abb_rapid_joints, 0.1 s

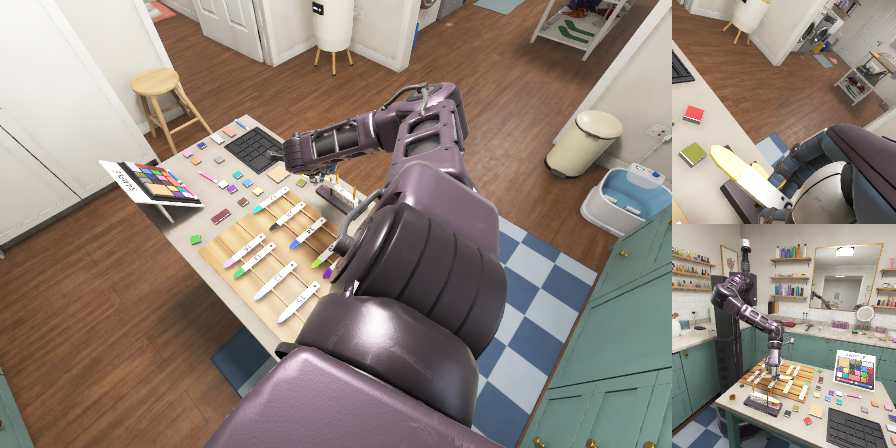R joints 19 77 -51 91 35 -72 122, 362 -536 114, 6 -2 -100, -1 -100 2, 14, tips 13 26 105, 20 52 105, 5 52 106, -9 35 47, -18 35 43. Torso joints 816. Base. Head -64 56. Camera 82 -67 705, 24 -50 -83, -90 -44 0
MoveAbsJ [18.8,77.1,-50.6,91.4,35.0,-71.8,121.6], vmax, fine, tool0;
g_MoveTo 13.8;
Set_thumb [13.0,25.5,104.7];
Set_index [20.4,52.0,105.3];
Set_middle [5.3,51.8,105.7];
Set_ring [-8.8,35.5,46.9];
Set_little [-18.2,34.7,43.2];
Set_torso [816.5];
Set_base [0.0,0.0,0.0];
Set_head [-64.2,55.9];

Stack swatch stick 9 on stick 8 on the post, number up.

MoveAbsJ [17.2,78.6,-49.7,87.7,39.7,-72.7,125.8], vmax, fine, tool0;
g_MoveTo 0.1;
Set_thumb [13.8,36.1,101.8];
Set_index [19.6,47.3,103.6];
Set_middle [5.1,46.8,103.5];
Set_ring [-9.0,35.7,46.6];
Set_little [-17.8,34.8,43.3];
Set_base [0.0,0.2,0.0];
Set_head [-64.1,55.9];
